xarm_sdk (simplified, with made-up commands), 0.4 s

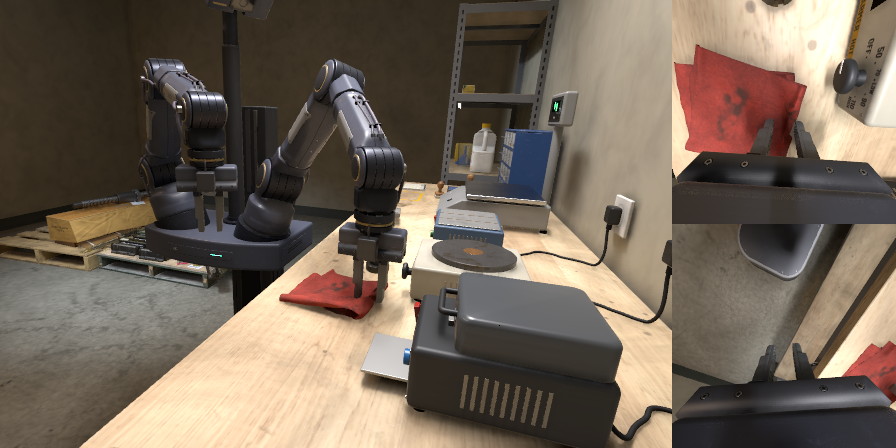R 400 210 103, 0 0 -100, -50 87 0, 24. L 418 549 22, 0 0 -100, 2 100 0, 30. Camera 1036 672 321, -92 -28 -27, -30 95 3
right.set_servo_cartesian([399.9, 210.1, 102.8, 179.8, -0.1, -150.0])
right.set_gripper_position(185)
left.set_servo_cartesian([418.2, 549.1, 21.7, -179.8, -0.1, 178.6])
left.set_gripper_position(229)

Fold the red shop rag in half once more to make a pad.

right.set_servo_cartesian([397.6, 214.2, 102.4, 179.7, 0.6, -149.3])
left.set_servo_cartesian([419.7, 548.2, 47.0, -180.1, 0.1, 176.8])
